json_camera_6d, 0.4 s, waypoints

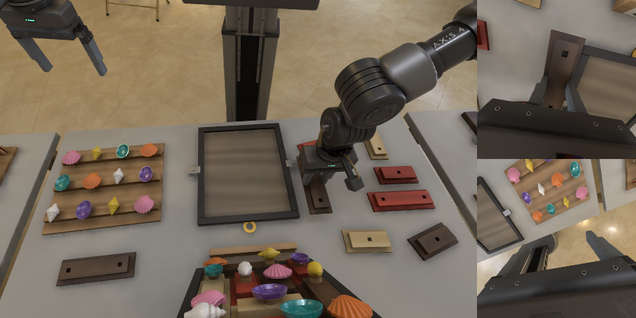R -344 -193 504, -1 54 84, -100 -8 4, 110. L 195 51 615, -1 55 84, -100 5 -5, 36. Camera 1393, 1 -54 -84
{"right": {"position": [-0.344, -0.193, 0.504], "rotation": [-0.091, 0.836, -0.542, -0.996, -0.081, 0.042], "gripper": 0.110}, "left": {"position": [0.195, 0.051, 0.615], "rotation": [0.071, 0.837, -0.543, -0.997, 0.054, -0.047], "gripper": 0.036}}

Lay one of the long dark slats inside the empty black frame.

{"right": {"position": [-0.345, -0.192, 0.504], "rotation": [-0.092, 0.836, -0.542, -0.996, -0.081, 0.043], "gripper": 0.110}, "left": {"position": [0.110, 0.043, 0.634], "rotation": [0.083, 0.837, -0.541, -0.997, 0.065, -0.053], "gripper": 0.031}}
